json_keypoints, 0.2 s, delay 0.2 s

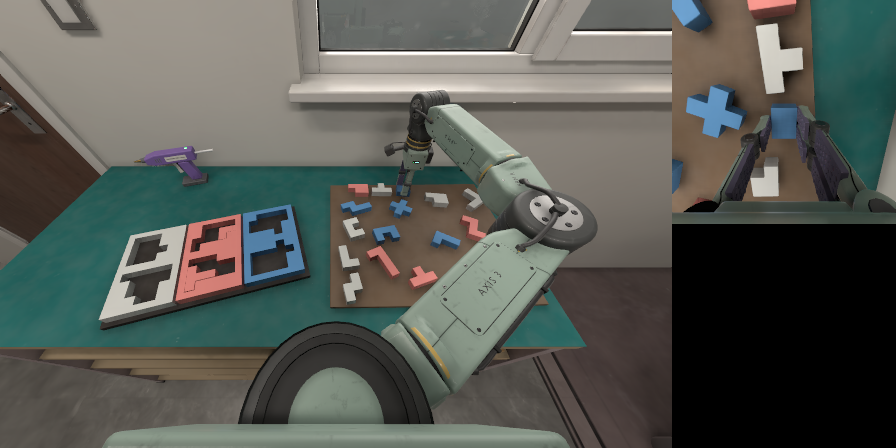R 791 -221 40, 0 0 -100, 99 -12 0, 32. Base. Head 0 50. Camera 233 0 517, 64 0 -77, 0 -100 0
{"arm": {"points": [790.5, -221.3, 159.9, 765.5, -217.7, 39.8, 816.7, -224.2, 40.0]}, "base": [0.0, 0.0, 0.000], "head": [0.001, 0.875]}

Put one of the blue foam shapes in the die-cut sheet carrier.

{"arm": {"points": [790.7, -221.4, 158.8, 764.0, -217.5, 38.7, 818.3, -224.4, 38.9]}, "base": [0.1, 0.2, 0.000], "head": [0.003, 0.873]}
